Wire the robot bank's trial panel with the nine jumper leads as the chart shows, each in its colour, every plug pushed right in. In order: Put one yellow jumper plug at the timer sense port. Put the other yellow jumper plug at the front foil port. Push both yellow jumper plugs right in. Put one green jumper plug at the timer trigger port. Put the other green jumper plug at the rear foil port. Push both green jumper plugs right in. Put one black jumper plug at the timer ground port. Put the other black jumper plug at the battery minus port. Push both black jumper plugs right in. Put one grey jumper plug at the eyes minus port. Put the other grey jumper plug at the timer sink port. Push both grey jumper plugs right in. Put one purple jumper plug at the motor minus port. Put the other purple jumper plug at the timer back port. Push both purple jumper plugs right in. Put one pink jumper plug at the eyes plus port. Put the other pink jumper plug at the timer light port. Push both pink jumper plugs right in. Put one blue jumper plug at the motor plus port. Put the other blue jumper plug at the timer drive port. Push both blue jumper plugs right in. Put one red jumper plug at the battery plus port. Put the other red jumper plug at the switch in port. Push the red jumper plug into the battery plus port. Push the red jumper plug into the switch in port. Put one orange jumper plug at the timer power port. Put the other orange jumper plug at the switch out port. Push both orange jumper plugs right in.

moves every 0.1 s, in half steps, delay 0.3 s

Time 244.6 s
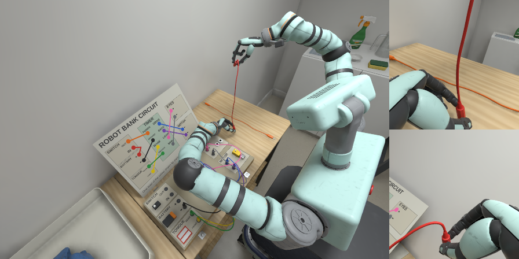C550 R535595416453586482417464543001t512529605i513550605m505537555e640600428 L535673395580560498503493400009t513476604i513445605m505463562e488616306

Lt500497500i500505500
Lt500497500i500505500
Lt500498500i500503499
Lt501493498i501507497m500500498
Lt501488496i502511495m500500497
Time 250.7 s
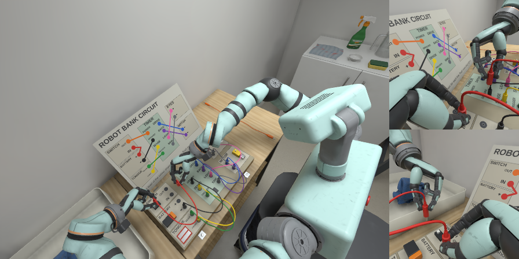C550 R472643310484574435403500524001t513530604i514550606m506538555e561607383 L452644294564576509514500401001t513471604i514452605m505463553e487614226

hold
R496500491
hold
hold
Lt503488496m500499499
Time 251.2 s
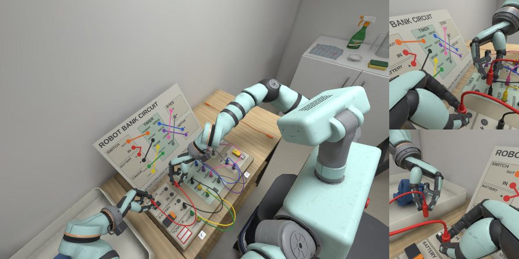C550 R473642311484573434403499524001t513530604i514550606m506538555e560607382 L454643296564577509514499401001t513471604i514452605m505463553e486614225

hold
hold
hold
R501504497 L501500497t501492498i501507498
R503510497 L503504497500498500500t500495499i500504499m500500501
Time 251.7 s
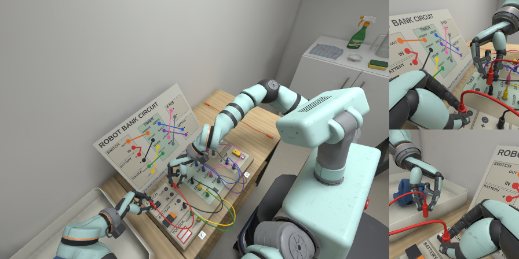C550 R473642311484573434403499524001t513530604i514550606m506538555e560607382 L453643295564577509514499401002t514471604i514452605m505462553e486614225

R503520497 L503508497500496500500m500501502
R502530495 L501512493500494500500i501505498
R499542492 L499518492500492500500t500495498
R498548490 L498522490500490500500
R499544492 L500522489501490502500
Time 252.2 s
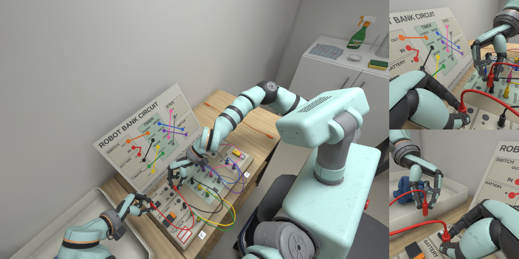C550 R473647310484573434403500523001t513530604i514550606m506538555e559609382 L453646294564576511517499401002t514472605i513451606m505463554e487615224

R501536493 L500516491501492502500
R502522495 L502510495
R503512497500500500500 L503504497500498500500
R504506500 L502500499
hold
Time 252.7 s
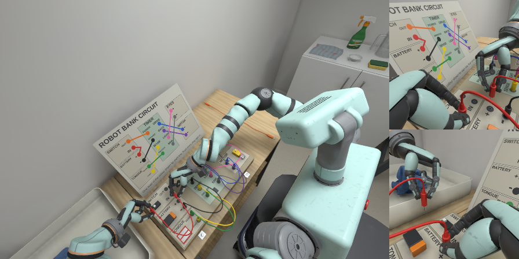C550 R471658308484573434403500523001t513530604i514550606m506538555e556614381 L452651292563576516524500403002t514472604i514452605m505463554e488617221

hold
hold
hold
R503502501498500501500
R503508501
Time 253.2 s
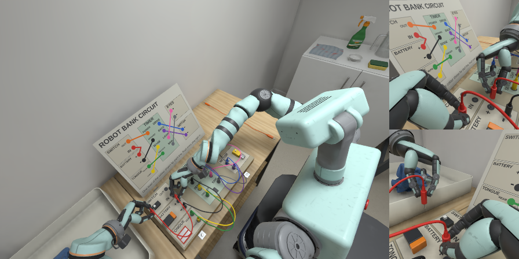C550 R471659308484573434403500523001t513530604i514550606m506538555e556615380 L451652292563576516525500403002t514472604i514452605m505463554e488617220

R504512500496500500500 L504496500
R506514499e496514502
R504514500496500502500e498510501
R504510500e497508499
R504506500e497508499
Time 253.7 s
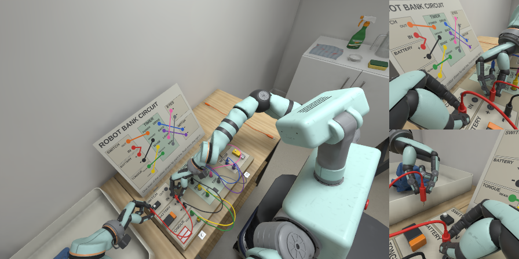C550 R471662308484572432403500523001t513530604i514550606m506538555e556617381 L452652292563576516525500403002t514472604i514452605m505463554e489617220

R504504500e497508499
Re497508499
hold
hold
R503502501t502507498i501491497
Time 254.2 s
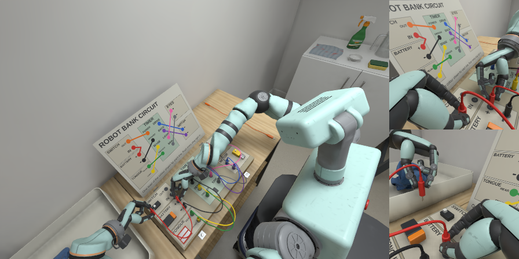C550 R471665308484571431403500523001t513530604i514550606m506538555e555619382 L452652292563576516525500403002t514472604i514452605m505463554e489617220

R503506501t502508498i501490497m500500499 Lt499494499m500500501
R504508500t501509497i501489496m500500498
R504506498t500512496i501488495
R504504498t500514495i502487495
Rt501516494i503485494m500500499
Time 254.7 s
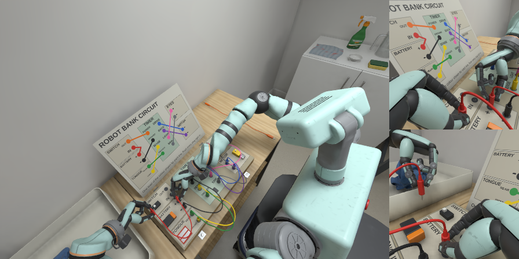C550 R471665308483571431403500523001t515530604i514549605m506538555e555620382 L452652292563576516525500403002t513472604i514451605m505463555e489617220

Rt501518493i503484493
Rt501520492i503482492
hold
hold
R504496498t500515494i502486494
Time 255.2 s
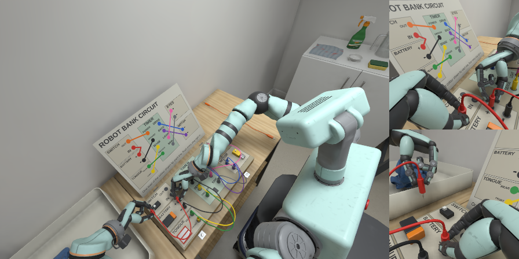C550 R471666308483571431403500523000t514530604i514549605m506538553e555620382 L452652292563576516525500403002t513472605i514451605m505463555e489617220

Rt500505499i501495499
R504498500498500501500t500499500i500501500
R504498500i500501500
Rt500498500i500501500
Rt500498500i500502500
Rt500497500i500503500
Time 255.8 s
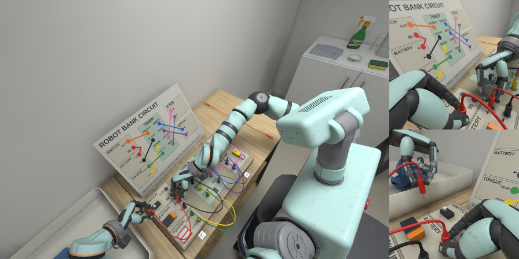C550 R471666308483571431403500523002t514529605i513550605m506538553e555620382 L452652292563576516525500403002t513472605i514451605m505463555e489617220

hold
Rt500497500m500500502
Rt499498500m500499506
Ri499501500m500499507
Rm500500504
Rm499501503
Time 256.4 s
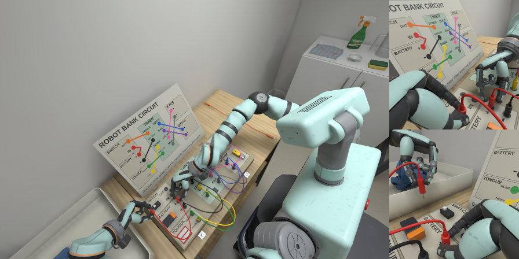C550 R471666308483570431403500523008t514525605i513554605m506538553e555621382 L452652292563576516525500403002t513472605i514451605m505463555e489617220

Rm500500502
Rm500500503
hold
R503494497504500498500
R502490495507500497500t500503500i501497500
R505492496506500499500t500506500i501495500
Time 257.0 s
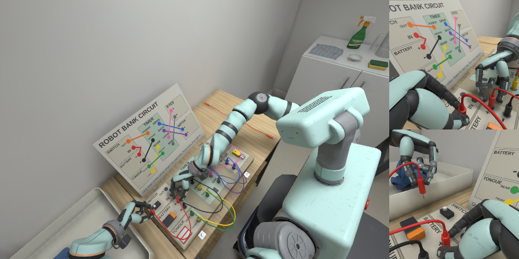C550 R471666308483570431403500523009t513524605i513555605m506537562e555620382 L452652292563576516525500403002t513472605i514451605m505463555e489617220

R505496498i501495500
Rt500505500i500495500
Rt500501500i500499500
Rt500510496i501490496m500500499
Rt501519492i503481492m500500497
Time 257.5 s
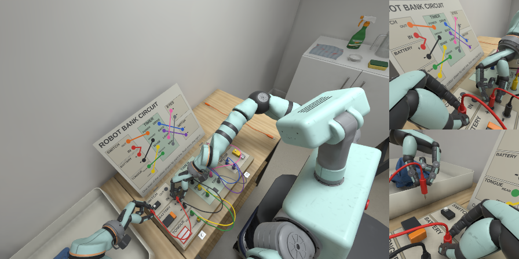C550 R471665307484573434403500523003t513528605i513551606m506537562e555618380 L452652292563576516525500403002t513472605i514451605m505463555e489617220

Rt503525488i505476488
R504498498500498500500t503524489m500500497
R503500501500484500500m500500497
R499502503500470500500
R496504502500464500500m500500497
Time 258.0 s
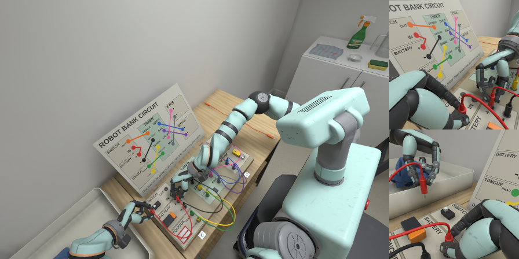C550 R471665307484573434403500523000t513531604i513549605m506537560e555618380 L452652292563576516525500403002t513472605i514451605m505463555e489617220

R498506501500466500500
R503506501500492500500
R506506499500522500500m500500498
R510506498500536500500
R510508498502538499500
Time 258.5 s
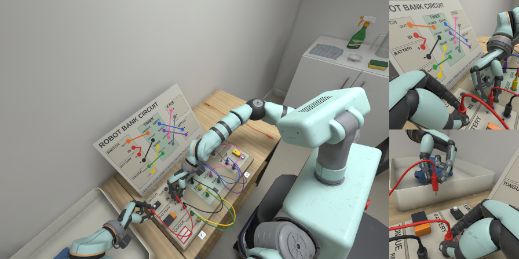C550 R471666307501573432400500499000t514531604i513549605m506537556e553629382 L452652292562576516525500403002t513472605i514451605m505463555e488617220

R508508499502538499500t500523490m500501498e501468478
R508506499500534500500e498496490
R504506500500508500500e496506495
R502506499502478499500
R500506500502464499500 Lt501494498
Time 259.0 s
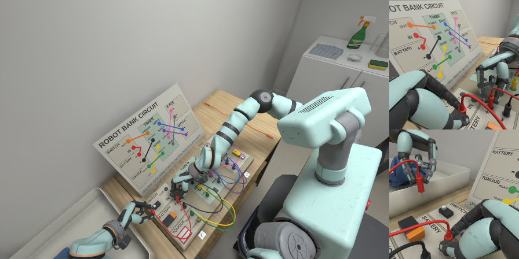C550 R471667307477573435406500533000t514531604i513549605m506538553e555614377 L452652292563576516525500403002t513472605i514451605m505463555e488617220

R498506501500462500500
R497504499500462500500
R501502502500466500500
R503502501500492500500
R505502498500522500500
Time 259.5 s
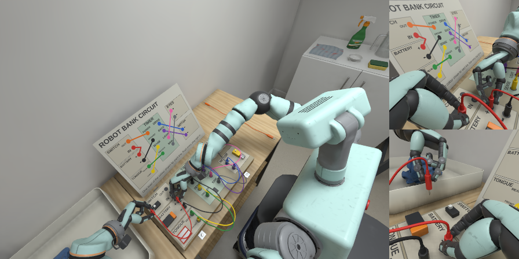C550 R471667307497573432400500505000t514531604i513548605m506538553e554622380 L452652292562576516525500403002t513471604i514451605m505463555e488617220

R508502499500536500500e508404459
R511502500500538500500e508424459
R509504500500538500500
R506504499500534500500
R504504500500508500500
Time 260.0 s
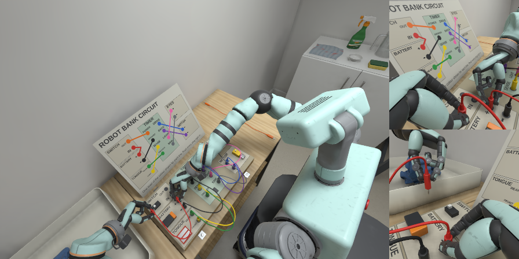C550 R471667307486573433402500521000t514531604i513549605m506538553e555611375 L452652292563576516525500403002t513471604i514451605m505463555e489618220

R503504501502480499500
R501502502502480499500
hold
hold
hold
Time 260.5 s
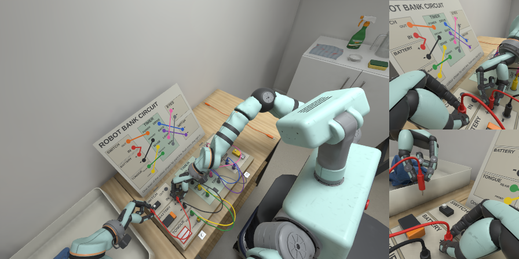C550 R471667307483573434403500525000t514531604i513548605m506538553e555610374 L452652292563576516525500403002t513471604i514451605m505463555e488618220

Rt499513495i502488495
Rt500501500i500499500
Rt500499500i500501500
Rt500499500i500501500
Rt500499500i500502500
Rt500498500i500503500
Rt499494499i500506500m500498503
Ri500504500m500499503
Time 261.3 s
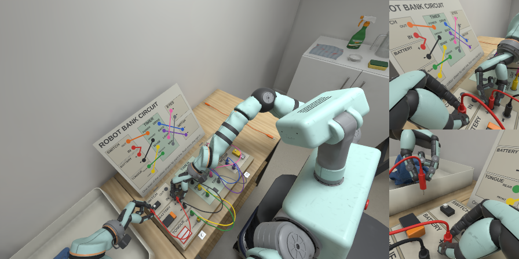C550 R471668307484573434403501523004t514528605i513550605m506538553e555610374 L452652292563576516525500403002t513471604i514451605m505463555e488618220

Rt499496500m500500505
Rt499499500m500500505
Ri499501500m500500503
R504496500m500500502
R505490502m499500502e504494498
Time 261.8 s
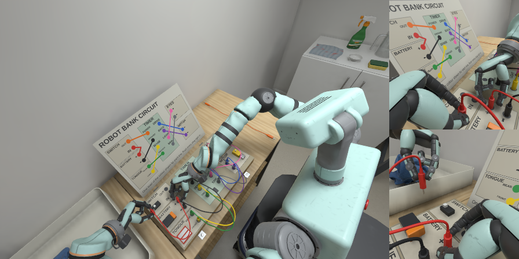C550 R471668307484573434403501523011t513522604i513555605m506537556e555610374 L452652292563576516525500403002t513471604i514451605m505463555e489618220

R508482508e506486499
R512470517m500500502e511478504 L505496502
R514456527e518474516 L506496504
R523452538m500500502e526472530 L512496519
R536454548e534472544 L525494542
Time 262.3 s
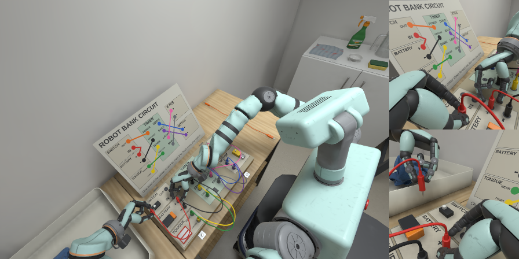C550 R471665309484573434403501523012t513522604i512557605m505537561e557606374 L452652292563576516525500403002t513471604i514451605m505463555e489617220

R544462551 L536496558
R548470549 L540500567
R541480539 L539510564t502494498i501507498
R525488522 L531524550t502492498i501508498m500500499
R512496508 L519526533t501491497i501509497
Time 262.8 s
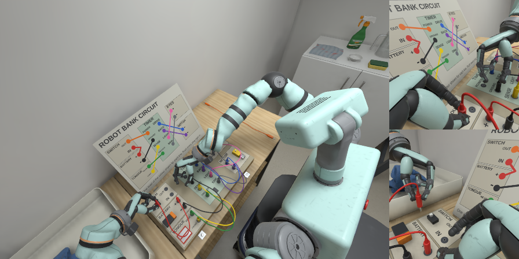C550 R477655319484573434403500524012t513522604i512557605m505537562e565598382 L456652300562576516525500403002t513471604i514451605m505463555e488617222

L511520519t501490497i501510497m500499498
L508510509t500491497i501509497
L506502504t500495499i501505499m500500499
L504498500m500501501
hold
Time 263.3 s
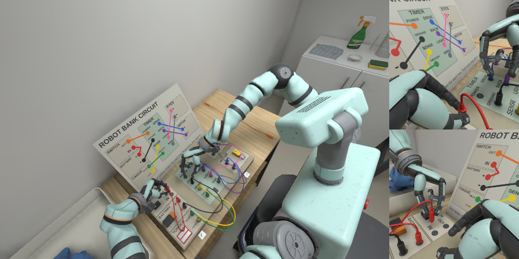C550 R483652325484573434403501524012t513522604i512557605m505537563e570596388 L462658313563576516525500403001t514471604i513452605m505462554e485615226

hold
hold
hold
R505498498
hold
hold
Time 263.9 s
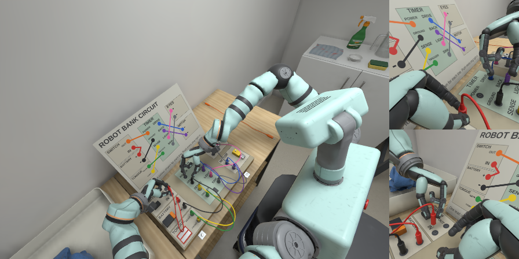C550 R483652325484573434403501524012t513522604i512557605m505537563e570596388 L463659313563576516525500403002t513472605i514451606m505463554e485616226

hold
L502502499502500499500
L502508499504500500500
L502512499505500502500
L502514499506498499500
L504512498
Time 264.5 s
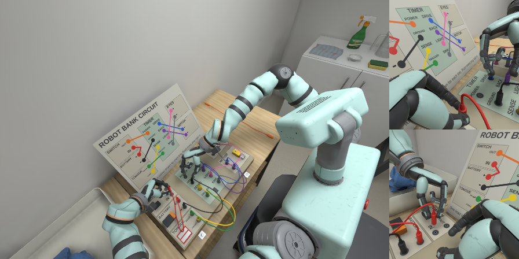C550 R483652325484573434403501523012t513522604i512557605m505537563e570596388 L463659313563576516525500403002t513472605i514451606m505463554e485616226

L504508500
L504506500
L503502501
hold
L504498498501500502500
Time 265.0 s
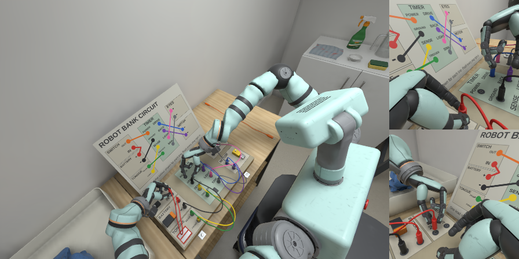C550 R483652325484573434403501523012t513522604i512557605m505537563e570596388 L463663313563575520526504403002t513472605i514451606m505463554e485617226

L504498498
hold
Lt501493498i501507498m500500501
L503502501t500491497i501509497m500499500
L503506501499500498500m500499499
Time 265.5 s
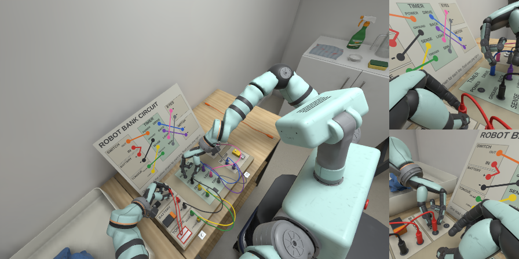C550 R483652325484573434403501523012t513522604i512557605m505537563e570596388 L463664313562575520526505403002t513471605i514451606m505463554e485617226

L504506498t500489496i501511496
Lt500487495i502513495m500500499
L502502499t501485495i503515494
Lt501484494i503517493m500500499
Lt501482493i503518492
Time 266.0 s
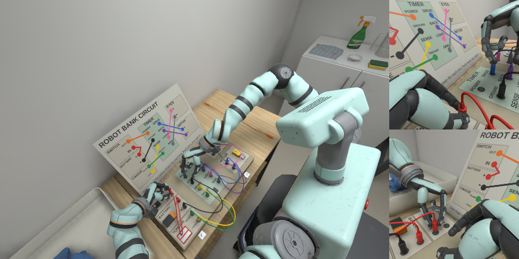C550 R483652325484573434403501523012t513522604i512557605m505537563e570596388 L463665313563575520526504403001t513471604i513452606m505462554e484617226

Lt501481492i503519491
hold
L504496498
Lt501486495i502514494
L504496500t501495499i501505499
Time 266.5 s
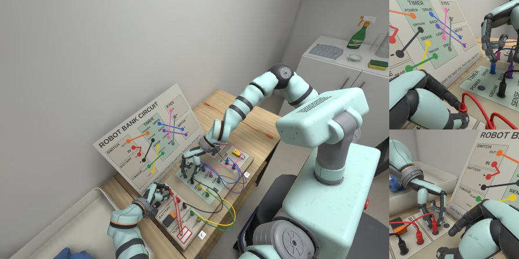C550 R483652325484573434403501523012t513522604i512557605m505537563e570596388 L462665313563575520526504403000t513470604i514452605m505462553e484617226

Lt500501500i500499500
Lt500501500
Lt500502500i499499500
Lt501502500i500498500
Lt501504500i500496500
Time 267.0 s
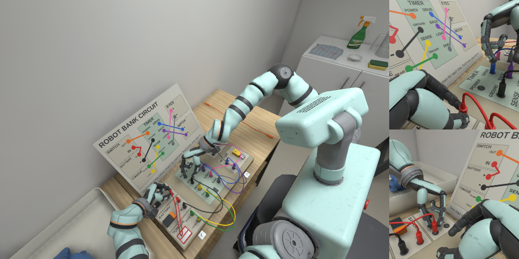C550 R483652325484573434403501523012t513522604i512557605m505537563e570596388 L463665313563575520526504403003t513472604i514450606m505462553e484617226

Lt500503500
Li499497500m500501504
Lm500502506
Lm500501506
Lm500500505
Lt499500500m500499504
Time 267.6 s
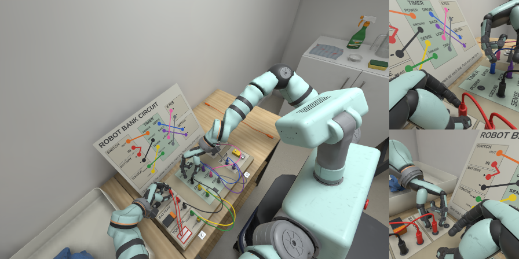C550 R483652325484573434403501523012t513522604i512557605m505537563e570596388 L463665313563575520526504403009t513476604i513446606m506464556e484617226

Lm500500502
Lm500500502
hold
L504496500497500497500
L505496502492500492500t500498500i500505499
Lt500496500i500507499
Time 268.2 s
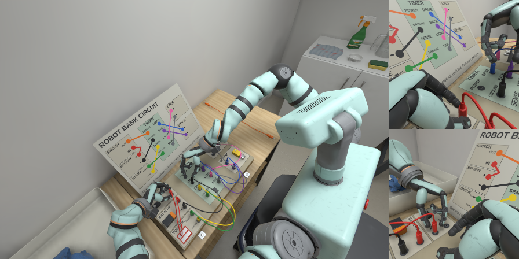C550 R483652325484573434403501523012t513522604i512557605m505537563e570596388 L463665313563575520526504403009t513476604i513445606m506464562e484617226

Lt500496500i500506500
Lt500496500i500504500
Lt500499500i500501500
Lt501491497i502510496m500500499
Lt502482493i504519491m500500497
